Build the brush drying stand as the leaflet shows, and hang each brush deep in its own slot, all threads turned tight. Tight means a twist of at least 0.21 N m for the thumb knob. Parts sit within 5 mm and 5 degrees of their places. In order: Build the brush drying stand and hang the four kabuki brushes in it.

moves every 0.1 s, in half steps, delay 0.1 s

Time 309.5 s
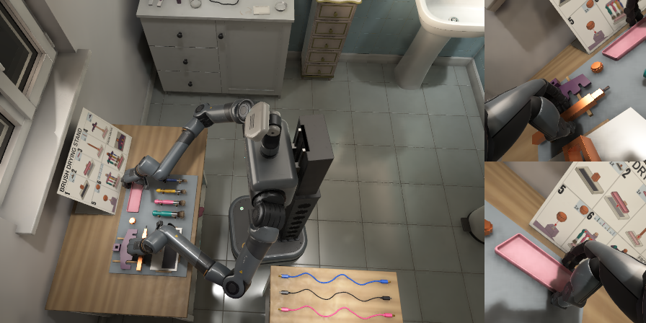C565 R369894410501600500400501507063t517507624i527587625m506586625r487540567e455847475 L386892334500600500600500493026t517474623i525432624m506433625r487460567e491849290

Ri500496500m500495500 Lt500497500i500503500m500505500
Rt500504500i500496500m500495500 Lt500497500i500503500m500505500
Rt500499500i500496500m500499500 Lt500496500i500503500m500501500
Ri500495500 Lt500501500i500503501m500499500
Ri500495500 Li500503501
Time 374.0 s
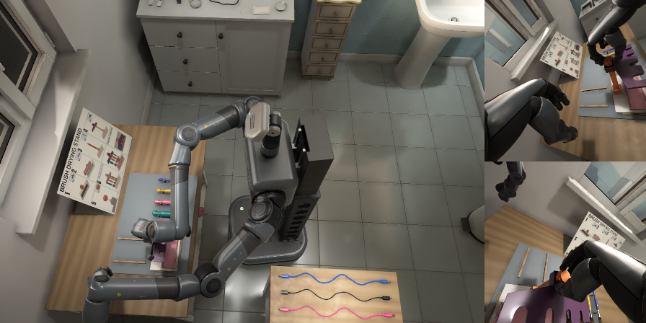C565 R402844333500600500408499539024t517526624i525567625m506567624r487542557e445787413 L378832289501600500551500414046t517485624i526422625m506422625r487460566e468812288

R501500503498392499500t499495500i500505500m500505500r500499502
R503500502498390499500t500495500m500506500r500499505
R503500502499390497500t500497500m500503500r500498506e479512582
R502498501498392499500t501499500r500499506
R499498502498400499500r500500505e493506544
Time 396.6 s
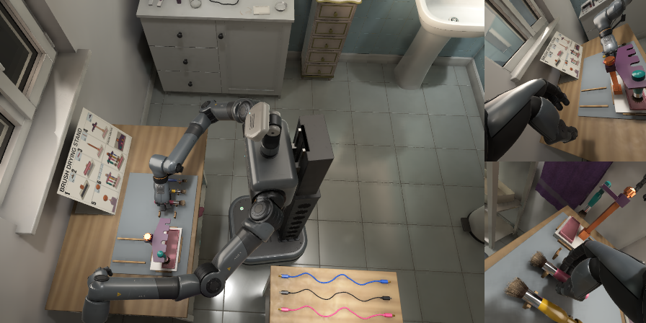C565 R410891387500600500494500400021t517528624i525566624m506565625r487540567e461850482 L378831289501600500551500414046t517485624i526422625m506422625r487460566e468812288

Ri500496500m500499500
Ri500496500
Ri500496500
Rt500502500i500501500m500499500
R500492500t501507498i500498499m500496498r500500499
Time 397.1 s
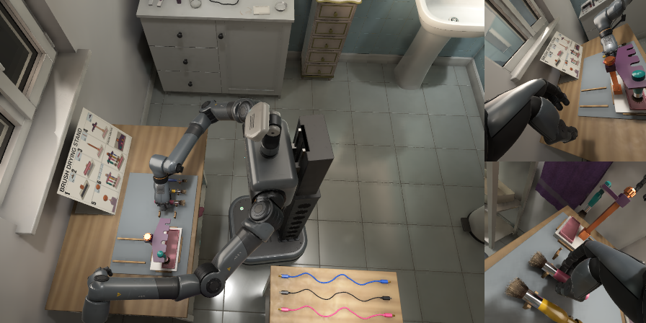C565 R410891386500600500494500400019t517527624i525562625m506563625r487540567e461850482 L378832289501600500551500414046t517485624i526422625m506422625r487460566e468812288

R500482500t501512497i500496498m500494497r500500497
R506462497500498504500t501514496i499493498m500493497
R517444491499498511500r500500497
R534444476497496521500t501512497r500500497
R552454465497494530500r500500497
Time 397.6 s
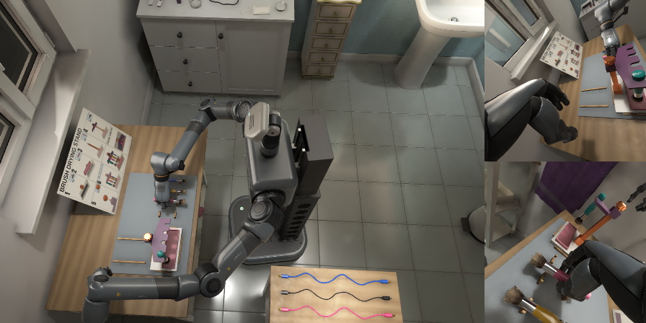C565 R412882385494600499495499400016t517529623i525561624m506562624r487541563e461848483 L378832289501600500551500414046t517485624i526422625m506422625r487460566e468812288

R559470460495492534500r500500497
R559482460494492535500
R558488459493492537500r500500497
R558488459493492537500
R559488460494492535500
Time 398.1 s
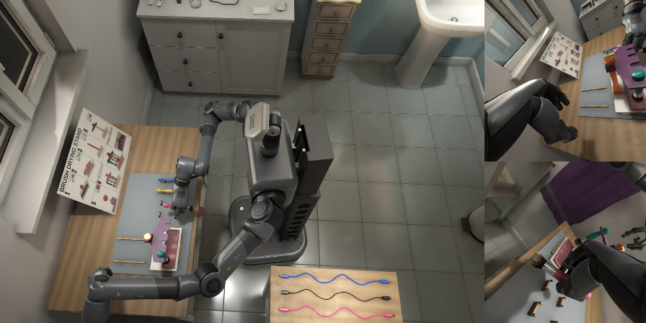C565 R427875373462592493503494400016t517529623i525561624m506561624r487541559e466853484 L378832289501600500551500414046t517485624i526422625m506422625r487460566e468812288

R557490461494492535500m500495498r500501498
R551490460493492537500
R544490459494492538500
R538492457495492536500r500502499
R528492459494492535500
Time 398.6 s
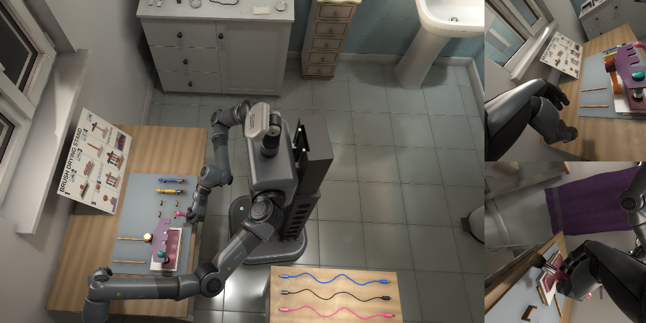C565 R440872362434573484514491401016t517529623i525561624m506561624r487542557e473862478 L378831289501600500551500414046t517485624i526422625m506422625r487460566e468812288

R522492457493492537500
R513492457494492538500
R504492456495492536500
R493492455494492535500
R484492452494492535500
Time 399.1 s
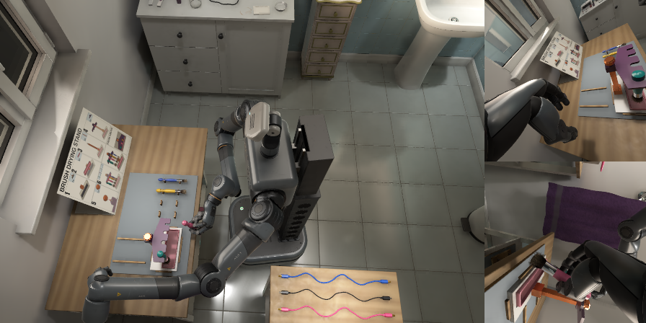C565 R443869351416548477523493403016t517529623i525561624m506561624r486543556e477867470 L378831289501600500551500414046t517485624i526422625m506422625r487460566e468812288

R475494451494490535500
R463494451493490537500
R455492454494492535500
R455494458496494532500e487498470
R458496465497494526500
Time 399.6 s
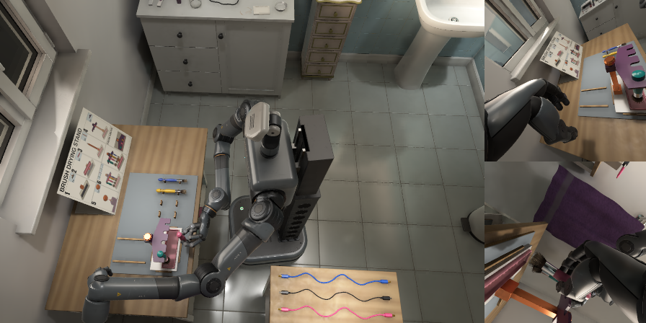C565 R434866336406513467533498406016t517529623i525561624m506562624r486543556e475868462 L378831289501600500551500414046t517485624i526422625m506422625r487460566e468812288

R466496474496494519500
R475498483498496512500
R486500492
hold
hold
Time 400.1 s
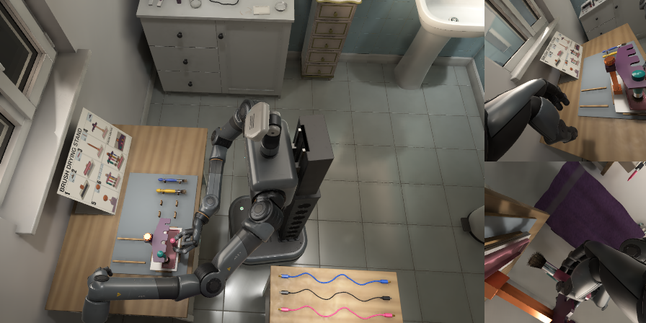C565 R427865330407500464536501407016t517529623i525561624m506561624r486543556e473868456 L378832289501600500552500414046t517485624i526422625m506422625r487460566e468812288

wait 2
R491494500502500492500
R481490496505500487500
R476492498505500491500
R471498502
R473500503
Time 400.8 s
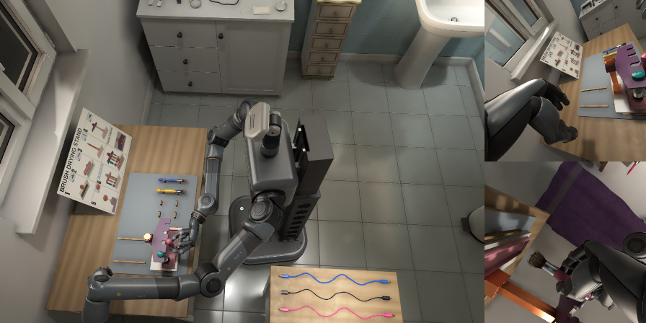C565 R424864330407506464536500407016t517529623i525561624m506561624r486543556e469865456 L378831289501600500551500414046t517485624i526422625m506422625r487460566e468812288

R478500502
R486502501
R490502501
R493502501
R497502501t501509498i500495498m500497499
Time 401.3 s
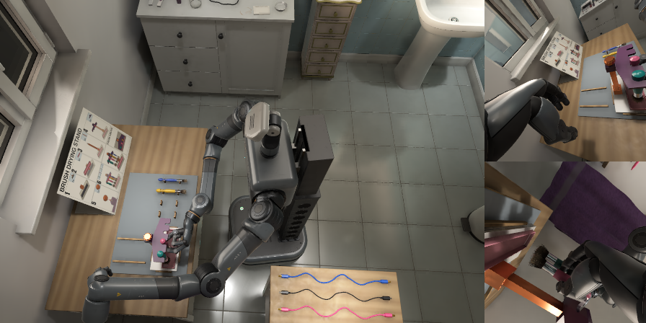C565 R418864330407507464536501407016t517529623i525561624m506561624r486543556e468864456 L378832289501600500551500414046t517485624i526422625m506422625r487460566e468812288

R500502500t500503500i500498500m500499500
Rt500499500i500501500m500501500
Rt500499500i500502500m500501500
R502500501t500498500i500502500m500502500
Rt500498500i500503500m500502500
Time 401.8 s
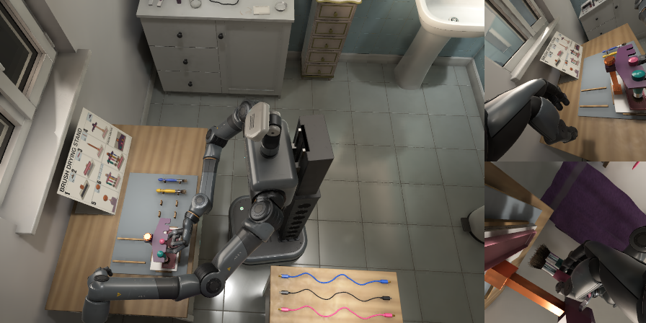C565 R417865330407507464536501407019t516527624i525562624m506563624r486543556e468864456 L378832289501600500551500414046t517485624i526422625m506422625r487460566e468812288

Rt500496500i500504500m500504500
R505500503t500497500i500505500m500505500r500499503
R515500506t500499500i500504500r500498506
R531498511501500498500i500503500r500497507
R547496518500502496500m500501500r500498507
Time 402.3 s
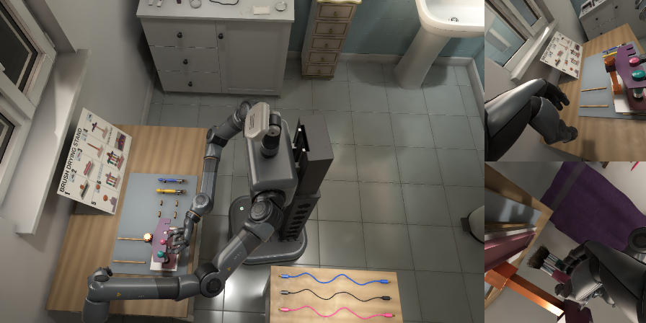C565 R419865331407507464536501407028t516524624i525568624m506568624r487542559e468865457 L378832289501600500551500414046t517485624i526422625m506422625r487460566e468812288

R556498534503504486500
R558500552505506475500t500499500i500501500m500501500r500500503
R550502558504508468500
R534504558505508466500r500500501
R521504556505508466500
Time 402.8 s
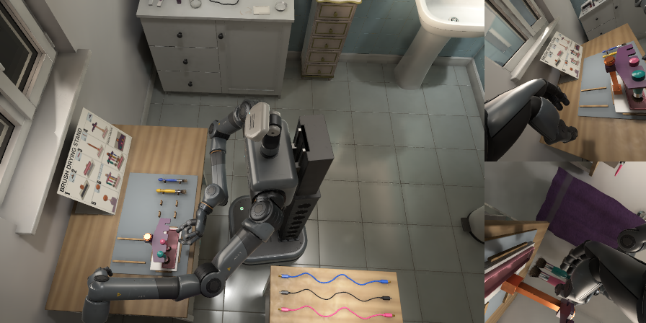C565 R433865341408524468532497405029t516524624i526570624m506570624r487540566e471865466 L378831289501600500551500414046t517485624i526422625m506422625r487460566e468812288

R510504554505508466500
R500504553505510466500
R491502552505510466500
R485502551505508466500
R482504552505508466500
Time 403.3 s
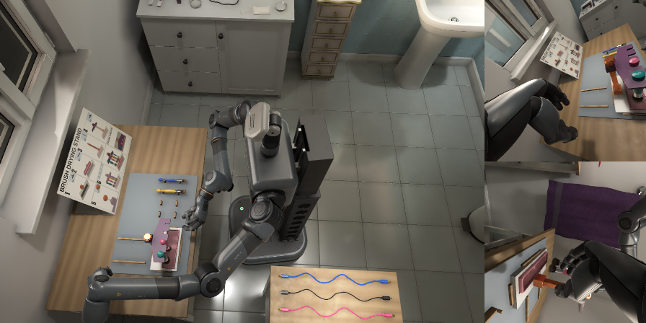C565 R436867357419553477523493403030t516523624i526570624m506570624r487540566e471861477 L378831289501600500551500414046t517485624i526422625m506422625r487460566e468812288

R478504550505508466500
R474504550505508466500
R470504549505508466500
R467506550505508466500
R467506550505508466500
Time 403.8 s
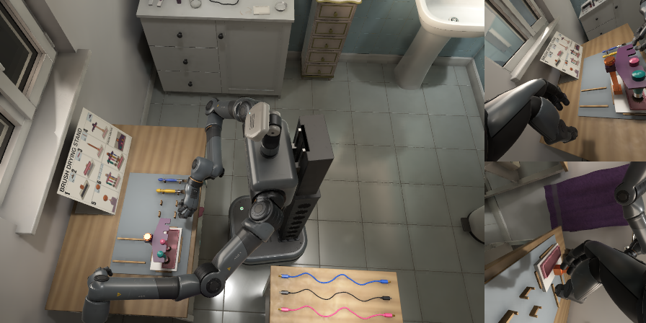C565 R430869371438577485513491401030t516523624i526570624m506570624r487540566e467851488 L378831289501600500551500414046t517485624i526422625m506422625r487460566e468812288

R465506549508508466500
R462506550508508466500
R462506550505508466500
R464506551505510466500
R464508551505508466500
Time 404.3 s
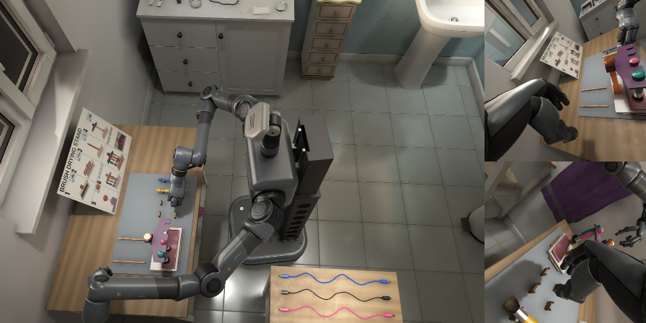C565 R421871385465594493503494400030t516523624i526570624m506570624r487540566e463838496 L378832289501600500551500414046t517485624i526422625m506422625r487460566e468812288

R462510550505508466500
R464514546505508466500
R471528539504506472500
R479540529503506479500
R489540515
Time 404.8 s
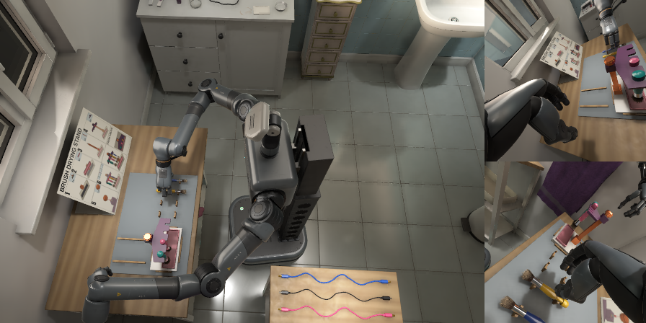C565 R412876399494600499495499400030t516523624i526570624m506570624r487540566e461831499 L378832289501600500552500414046t517485624i526422625m506422625r487460566e468812288

R497530505
R499516502500500500500
hold
hold
R503500499
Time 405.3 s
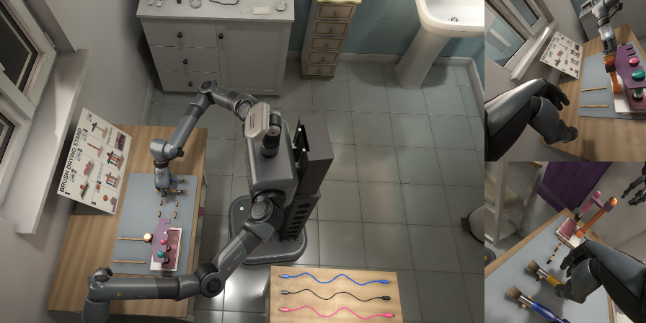C565 R411882401500600500493499400030t516523624i526570624m506570624r487540566e462833498 L378831289501600500552500414046t517485624i526422625m506422625r487460566e468812288

R503502499
R500514500
R500526500501502498500
R500532500
R500532500502502501500t500503500i500498500m500497500
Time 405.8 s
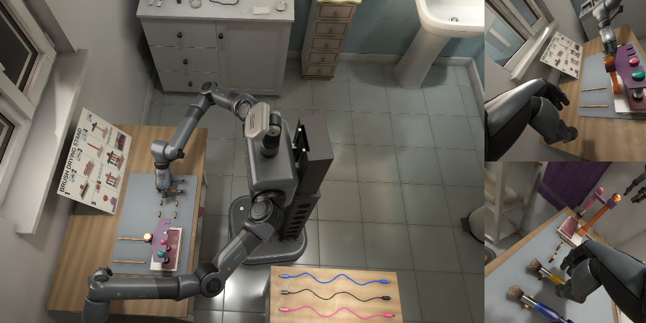C565 R411885401500600500492500400030t516523624i526570624m506570624r487540566e462834497 L378831289501600500551500414046t517485624i526422625m506422625r487460566e468812288

R500524500t500505500i500496500m500495500
R500514500500500500500t500505500i500496500
R500506500t500505500i500496500m500495500
R500504500t500504500i500496500m500495500
Rt500504500i500496500m500495500
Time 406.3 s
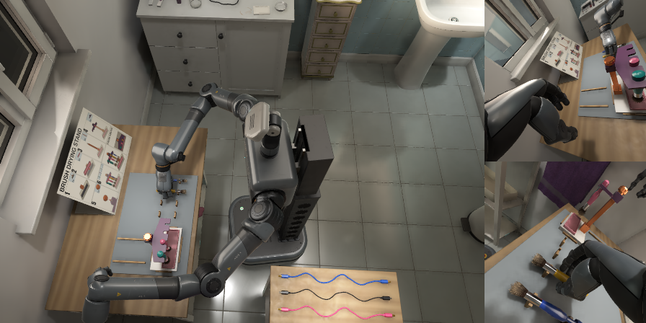C565 R411891401500600500492500400020t516528624i525566624m506565625r487540566e462836497 L378831289501600500551500414046t517485624i526422625m506422625r487460566e468812288

Rt500504500i500495500m500495500
Rt500499500i500495500m500500499
Ri500495500m500501500
Rt501503499i500499500m500497499
Rt501510498i500498499m500495499r500500499
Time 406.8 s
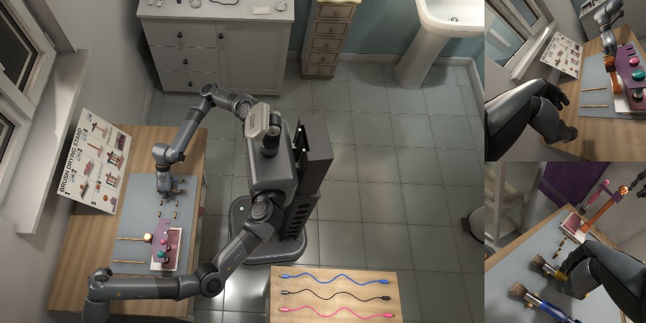C565 R411891401500600500492500400015t516529624i525560625m506562625r487540566e462836496 L378832289501600500551500414046t517485624i526422625m506422625r487460566e468812288

R500494500t502515496i500496498m500492497r500500497
R501484498t501515496i500495498
R505462496500500504500i500494498m500492497r500500497
R511444488498498508500r500500497
R525440473495494518500
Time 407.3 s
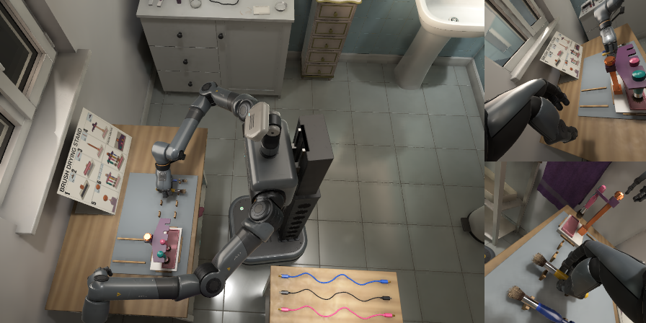C565 R412885400498600500492500400012t517532623i525560625m506561625r487540563e462835497 L378832289501600500551500414046t517485624i526422625m506422625r487460566e468812288

R535448458493490528500r500500497e503494506
R542464450493490533500
R542478450491490532500r500500497
R543484449491488532500
R542486450490488534500
